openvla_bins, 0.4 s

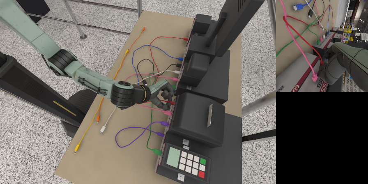R 152 49 585, 76 56 33, 33 -76 56, 1, tips 22 41 128, 24 69 131, 8 54 75, -14 52 67. Base. Camera 679, -5 -46 -89

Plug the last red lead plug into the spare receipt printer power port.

117 117 113 128 128 129 16 128 124 128 128 133 128 128 128 130 128 127 131 128 128 128
